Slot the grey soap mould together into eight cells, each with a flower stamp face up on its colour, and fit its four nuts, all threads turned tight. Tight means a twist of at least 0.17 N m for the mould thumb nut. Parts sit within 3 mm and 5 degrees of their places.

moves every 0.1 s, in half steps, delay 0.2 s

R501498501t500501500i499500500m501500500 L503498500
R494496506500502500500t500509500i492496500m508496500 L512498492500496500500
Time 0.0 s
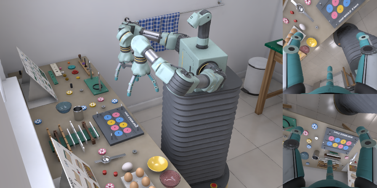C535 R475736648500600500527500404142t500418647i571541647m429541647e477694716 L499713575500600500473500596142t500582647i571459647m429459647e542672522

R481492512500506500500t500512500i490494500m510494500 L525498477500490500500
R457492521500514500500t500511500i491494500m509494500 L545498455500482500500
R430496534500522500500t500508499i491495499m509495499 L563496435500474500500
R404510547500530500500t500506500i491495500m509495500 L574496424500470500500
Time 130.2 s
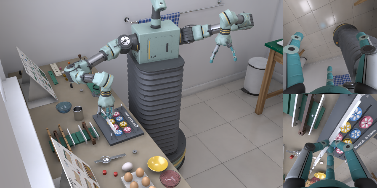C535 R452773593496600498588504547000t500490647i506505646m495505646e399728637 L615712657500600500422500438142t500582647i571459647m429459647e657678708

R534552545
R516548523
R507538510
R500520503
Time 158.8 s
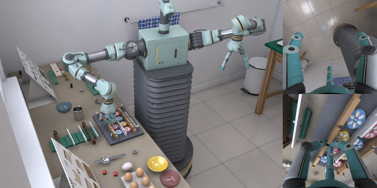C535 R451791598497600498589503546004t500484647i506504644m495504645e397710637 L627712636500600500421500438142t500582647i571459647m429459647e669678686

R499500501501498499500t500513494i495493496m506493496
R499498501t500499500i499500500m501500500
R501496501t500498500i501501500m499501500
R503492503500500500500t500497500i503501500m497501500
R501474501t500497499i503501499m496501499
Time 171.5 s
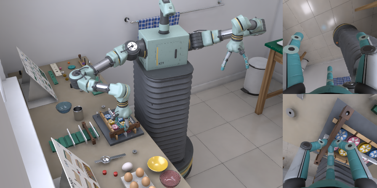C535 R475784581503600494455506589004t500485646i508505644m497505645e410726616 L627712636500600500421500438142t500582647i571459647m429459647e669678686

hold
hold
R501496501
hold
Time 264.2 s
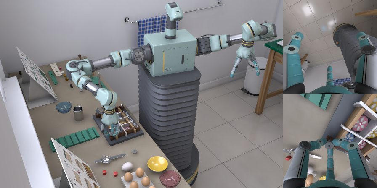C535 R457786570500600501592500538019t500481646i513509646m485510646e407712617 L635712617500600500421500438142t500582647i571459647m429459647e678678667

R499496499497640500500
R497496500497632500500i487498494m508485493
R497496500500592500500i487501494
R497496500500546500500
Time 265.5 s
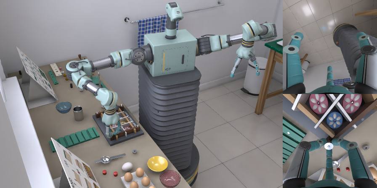C535 R458786570500600501567500426019t500482647i513507645m482508647e407713616 L636712617500600500421500438142t500582647i571459647m429459647e678678667

hold
hold
hold
R499498501500496500500i492499497m512490493
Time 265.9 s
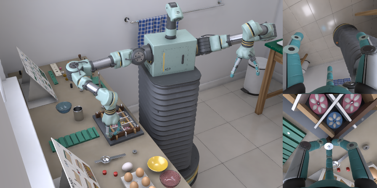C535 R458786570500600501567500426019t500482646i512507645m482508647e407713616 L635712617500600500421500438142t500582647i571459647m429459647e678678667

R496496501499484501500t500505498i496500499m506495497
R494496500499464501500t500499500i501500500m500500501
R493496498499426501500t500498500i501501500m499501500
R496496498500392500500t500497500i502501499m497501500
R499496501500368500500t500497500i502501499m496502500
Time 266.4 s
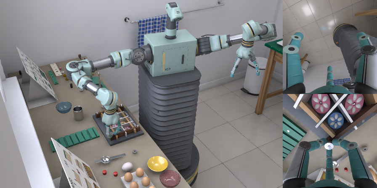C535 R458786570500600500573500432021t500481647i513508646m481509647e407713616 L635712617500600500421500438142t500582647i571459647m429459647e678678667

R500498503500362500500m497501500
R498498504500360500500i501498499
R500498503500362500500
R500496503500362500500
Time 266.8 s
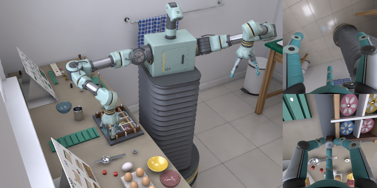C535 R457786570500600500600500497028t500478647i517511646m478510647e407712616 L635712617500600500421500438142t500582647i571459647m429459647e678678667

R501496501500360500500
R500498503500360500500i499500500
R499498501500360500500
R499498501500362500500
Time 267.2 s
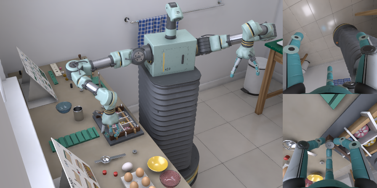C535 R457786570500600500568500573028t500477647i517509645m478510647e407712617 L635712617500600500421500438142t500582647i571459647m429459647e678678667

R500498503500362500500
R500498503500360500500
R500498503500360500500
R500498503500360500500m500501500
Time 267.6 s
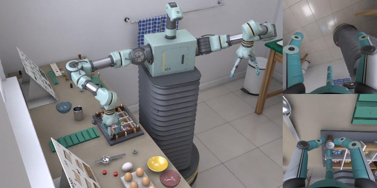C535 R457786570500600500490500599028t500477647i517510646m478510647e407712616 L635712617500600500421500438142t500582647i571459647m429459647e678678667

R500498503500362500500
R500496503500362500500
R501496501500362500500
R501496501500360500500
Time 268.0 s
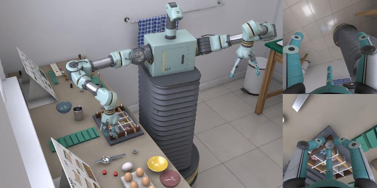C535 R457786570500600500418500557028t500477647i517510646m478510647e407712616 L635712617500600500421500438142t500582647i571459647m429459647e678678667

R500498503500360500500
R500498503500360500500
R500498503500360500500
R500498503500360500500
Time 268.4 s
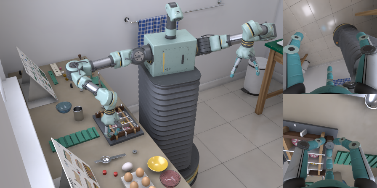C535 R457786570500600500403500476028t500477647i517510646m478510647e407712616 L635712617500600500421500438142t500582647i571459647m429459647e678678667

R500498503500362500500
R500496503500362500500
R500496503500370500500
R500496503500408500500
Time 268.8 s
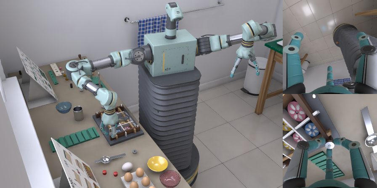C535 R457786570500600500455500411028t500477647i517510646m478510647e407712616 L635712617500600500421500438142t500582647i571459647m429459647e678678667

R500498503500454500500
hold
hold
R500498503500500500500
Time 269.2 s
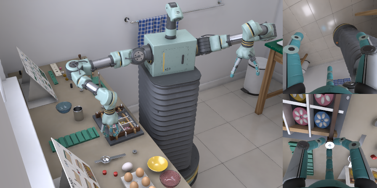C535 R457786570500600500514500401028t500477647i517510646m478510647e407712617 L635712617500600500421500438142t500582647i571459647m429459647e678678667

hold
Rt500505500i502500501m505499500
R499496501500504500500i502501501m506499500
R499496501500508500500t500505500
R500496500500518500500t500505500m506498500
R501498501500532500500t500500499m506497499
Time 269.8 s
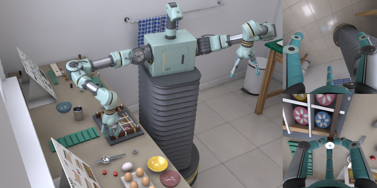C535 R457786570500600500514500401025t500481647i518510646m481510647e407712617 L635712617500600500421500438142t500582647i571459647m429459647e678678667

R501498501500568500500t500503498i498498499m503498498
R501498501500604500500t500507497i493496498m507495496
R501498501500630500500t500510496i490494495m509493494
R501496501499638501500t500508497i493496497m507494496
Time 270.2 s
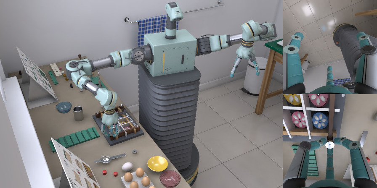C535 R457786570500600500495500400023t500481647i518511646m485510648e407712616 L635712617500600500421500438142t500582647i571459647m429459647e678678667

R501496501499640501500t500508497m508493496
R501496501499640501500t500509496i493496496m509493495
R501496501499638499500t500510496i491495496m510492494
R501496501499638499500t500511495i491494495m511491493
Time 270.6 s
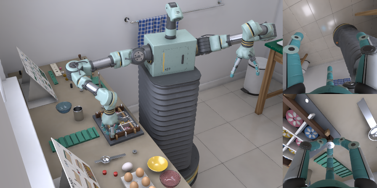C535 R457786570499600501424500435020t500482647i516509646m485509647e407713616 L635712617500600500421500438142t500582647i571459647m429459647e678678667

R499496501499638501500
R499496501499640501500
R500496500499640501500
R500496500500640500500
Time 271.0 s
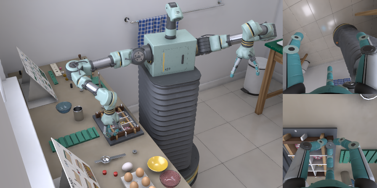C535 R457786570500600500401500514019t500483646i516509645m485509646e407712616 L635712617500600500421500438142t500582647i571459647m429459647e678678667

R499496501500640500500
R499496501500640500500
R500496503499640501500
R500496503499638501500
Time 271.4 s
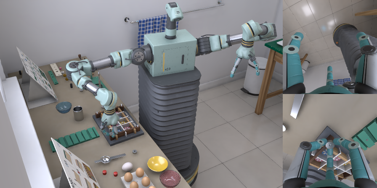C535 R457786570500600501446499584019t500483646i516509645m485509646e407713616 L635712617500600500421500438142t500582647i571459647m429459647e678678667

R500496503499638501500
R500496503500638500500i491493495m510490494
R500496503500640500500
R500496503500640500500
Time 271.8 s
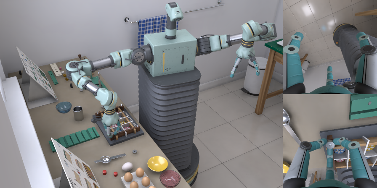C535 R457786570500600500527500596019t500483646i516509646m485509646e407713616 L635712617500600500421500438142t500582647i571459647m429459647e678678667

R500496503500640500500
R500496503500640500500
R500496503500640500500
R500494503500638500500
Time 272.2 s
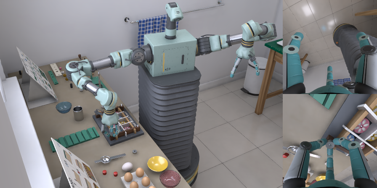C535 R457786570500600500591500542019t500483646i516509646m485509646e407713616 L635712617500600500421500438142t500582647i571459647m429459647e678678667

R500494503500638500500
R500494503499632501500t500510496m509490494
R500496503499592501500
R500496503500546500500
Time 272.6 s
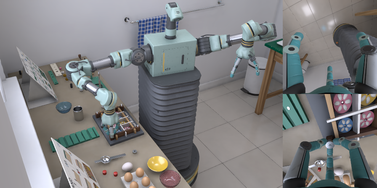C535 R457786570500600501592500460019t500483646i516509646m485509646e407713616 L635712617500600500421500438142t500582647i571459647m429459647e678678667

Rt500508496i494496497m505492496
Rt500508497
Rt500508496
hold
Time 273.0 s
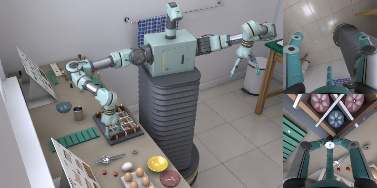C535 R457786570500600501568501427019t500482647i516509646m485508646e407713616 L635712617500600500421500438142t500582647i571459647m429459647e678678667

hold
R500494503
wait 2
R500494503499486501500t500504498i497498498m503497498
R500494503499464501500t500501500i499500500m501500500
R500494503500426500500t500498500i501501500m499501500
R500496503500392500500t500497500i503501500m498502500
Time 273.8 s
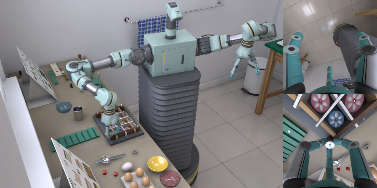C535 R457786570500600501569501428020t500482647i516509646m484508646e407713616 L635712617500600500421500438142t500582647i571459647m429459647e678678667

R500496503500370500500t500497500i503501500m497502500
R500498503500362500500t500498500
R500498503501360499500t500498500i501500500m498502500
R500498503501360499500
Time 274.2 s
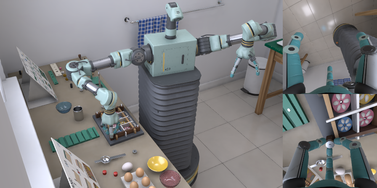C535 R457786570499600500597501476026t500479647i519511646m482509647e407713616 L635712617500600500421500438142t500582647i571459647m429459647e678678667

R500498503500362500500
R500498503500362500500i501500501
R500498503500362500500
R500498503500360500500
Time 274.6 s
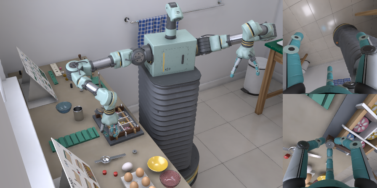C535 R457786570500600501582500558029t500477647i519511646m480511647e407713616 L635712617500600500421500438142t500582647i571459647m429459647e678678667

R500498503500360500500
R500496503500360500500
R500496503500362500500
R500496503500362500500
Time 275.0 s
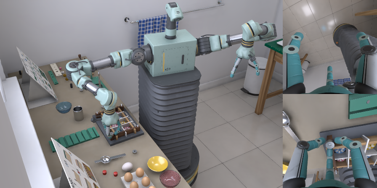C535 R457786570500600500510500599030t500477647i520511647m480511647e407713616 L635712617500600500421500438142t500582647i571459647m429459647e678678667

R500498503500360500500
R500498503500360500500
R500498503501360499500
R500496503501362499500
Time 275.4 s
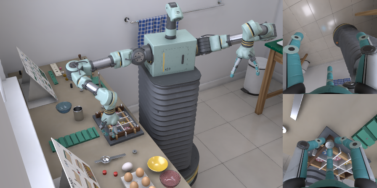C535 R457786570499600500432499573030t500477647i520511647m480511647e407712616 L635712617500600500421500438142t500582647i571459647m429459647e678678667

R500496503500362500500
R500498503500362500500
R499498501500360500500
R499498501500360500500
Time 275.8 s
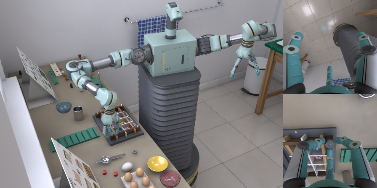C535 R457786570500600501400500497030t500477647i520511647m480511647e407712616 L635712617500600500421500438142t500582647i571459647m429459647e678678667

R500498503500360500500
R500496503500362500500
R500496503500362500500
R500496503500368500500
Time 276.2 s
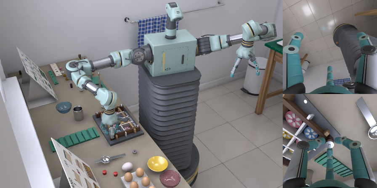C535 R457786570500600500437500422030t500477647i520511647m480511647e407712617 L635712617500600500421500438142t500582647i571459647m429459647e678678667

R500498503500408500500
R500498503500454500500
hold
R500498503500498500500
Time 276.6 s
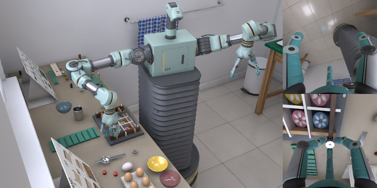C535 R457786570500600500510500400030t500477647i520511647m480511647e407712617 L635712617500600500421500438142t500582647i571459647m429459647e678678667

hold
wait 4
R501498501
hold
hold
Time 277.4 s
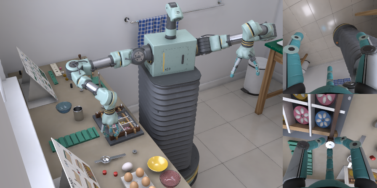C535 R457786570500600500515500401030t500477647i520511647m480511647e407712617 L635712617500600500421500438142t500582647i571459647m429459647e678678667

hold
R500498503500504500500t500505500i495498500m504498500
R500498503500508500500
R500498503500518500500t500505500i495498500m504498500
R500498503500532500500t500501500i495497500m505498500
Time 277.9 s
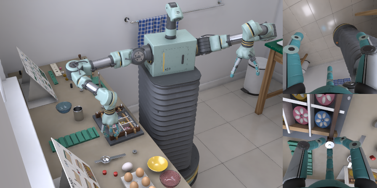C535 R457786570500600500514500401026t500479647i519510647m482510647e407712616 L635712617500600500421500438142t500582647i571459647m429459647e678678667

R499498501500570500500t500502499i497498499m502499499
R499498501500606500500t500506497i492496496m506496496
R500498503500630500500t500511495i488494493m510493494
R500498503500638500500t500508497i490496495m508494496
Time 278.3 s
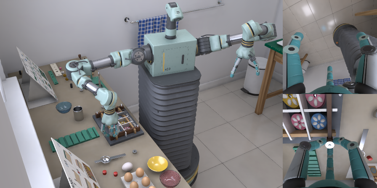C535 R457786570500600500487500401022t500481647i517508648m484510647e407712616 L635712617500600500421500438142t500582647i571459647m429459647e678678667

R500496503500640500500t500509497i489496495m508493496
R500496503500640500500t500509496i488495494m510492495
R500496503499640501500t500510495i487494493m511491494
R500496503499640501500
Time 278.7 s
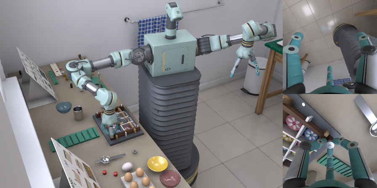C535 R457786570500600501417501444020t500482647i516508647m484510646e407712616 L635712617500600500421500438142t500582647i571459647m429459647e678678667

R500496503499640501500
R500496503500640500500
R500496503500640500500
R500496503500640500500
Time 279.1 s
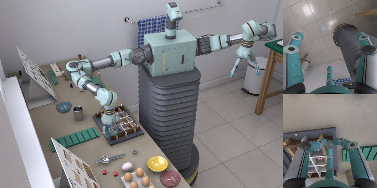C535 R457786570500600500403500526020t500482646i515509646m484509646e407712616 L635712617500600500421500438142t500582647i571459647m429459647e678678667

R500496503499640501500
R500496503499640501500
R500496503499640501500
R500496503500642500500
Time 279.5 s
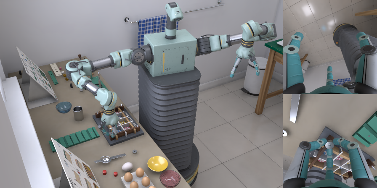C535 R457786570500600500456500590020t500482646i515509646m484509646e407713617 L635712617500600500421500438142t500582647i571459647m429459647e678678667

R500496503500642500500
R499496501500640500500
R500496503500640500500i486497494m510489494
R500496503499640501500
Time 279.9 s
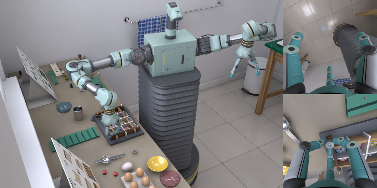C535 R457786570500600500540500592019t500482646i516507646m485510646e407713617 L635712617500600500421500438142t500582647i571459647m429459647e678678667

R500496503499642501500
R500496503500640500500
R500496503500640500500i484499494m508487494
R500498500500460500500t500509496i484502494m507484493
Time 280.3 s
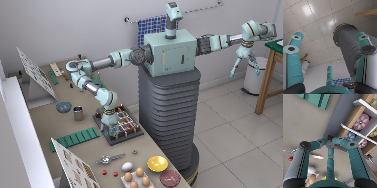C535 R457786570500600500595500530019t500483646i517505646m487512646e407713617 L635712617500600500421500438142t500582647i571459647m429459647e678678667

R500498500i485505495m505481493
hold
Ri484503494m510487493
Ri487500494m514493493
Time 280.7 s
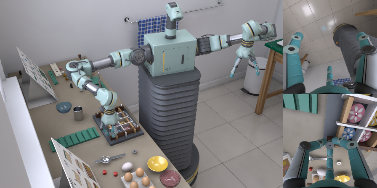C535 R457786570500600501597500526019t500483646i515507646m482507646e407713617 L635712617500600500421500438142t500582647i571459647m429459647e678678667

R501496499497492500500t500505498i493499497m509497496
R503494497497478500500t500499500i500499500m501500500
R504494499497458500500t500498500i501500500m499501500
R504496499499436499500t500497500i502500500m497501500
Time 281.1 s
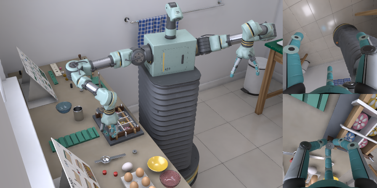C535 R457786570500600500592500538020t500483646i515509646m481505646e407713617 L635712617500600500421500438142t500582647i571459647m429459647e678678667

R503496500500432500500t500496500i501501499m496502500
R501498501500454500500
R500498503t500499500i500500499
Ri500499499
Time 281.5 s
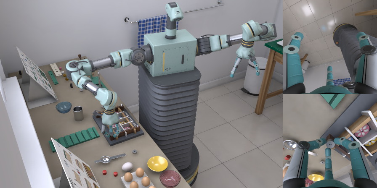C535 R457786569500600500573500568027t500479646i518511647m478506646e407712617 L635712617500600500421500438142t500582647i571459647m429459647e678678667

hold
hold
R500496503500502500500t500503500i501500500m507502500
R500496503500506500500t500503501
R500496503500508500500t500503501i501500501m507502500
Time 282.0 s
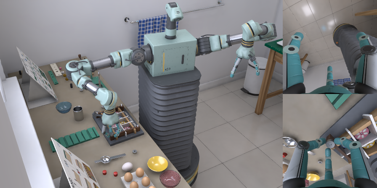C535 R457786569500600499571500571028t500479646i519511646m477507646e407713617 L635712617500600500421500438142t500582647i571459647m429459647e678678667

R498498504500508500500t500504500m505499500
R498498504500510500500t500499500m505498500
R498498504500512500500m502499500
R498498504500522500500t500507497i492495496m508496496
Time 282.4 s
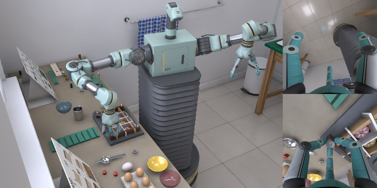C535 R457786569500600499574500568023t500482647i520511647m484509647e407712617 L635712617500600500421500438142t500582647i571459647m429459647e678678667

R498498504500530500500t500515494i484491492m516491491
R498498504500536500500t500519491i479488488m521488486
R500498503500540500500t500519491i480489488m522487485
R500496503500540500500t500519490i479489487m522485484
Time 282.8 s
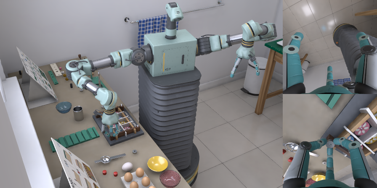C535 R457786569500600499582500557019t500483646i517509645m486509647e407712617 L635712617500600500421500438142t500582647i571459647m429459647e678678667

R500496506500540500500t500518490i478490487
R500496506500540500500i477491487m520483485
R500496506500538500500i476493487m519482485
R500496506501532499500
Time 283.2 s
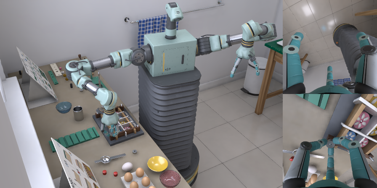C535 R457786569500600499593500536018t500484646i518507645m488511646e407712617 L635712617500600500421500438142t500582647i571459647m429459647e678678667

R500496506501524499500i475495487m517480485
R500496506500518500500
R500496503499494501500i474496487m517479485
hold
